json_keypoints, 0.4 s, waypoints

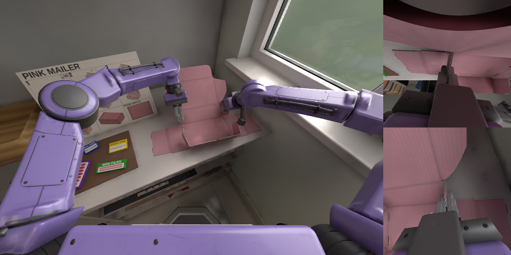R 599 -163 54, 52 24 -82, 32 -94 -7, 6. L 527 54 59, -45 -16 -88, 20 -98 8, 6. Base. Head 0 52. Camera 126 0 499, 62 0 -78, 0 -100 0
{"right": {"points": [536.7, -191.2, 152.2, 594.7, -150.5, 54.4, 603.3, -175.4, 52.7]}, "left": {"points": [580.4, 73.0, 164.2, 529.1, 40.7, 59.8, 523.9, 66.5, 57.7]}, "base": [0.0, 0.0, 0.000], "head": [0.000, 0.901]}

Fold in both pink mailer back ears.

{"right": {"points": [536.0, -192.3, 151.0, 590.8, -138.7, 55.0, 607.6, -187.8, 51.3]}, "left": {"points": [580.1, 72.8, 164.0, 528.6, 41.9, 59.5, 523.9, 65.0, 57.7]}}
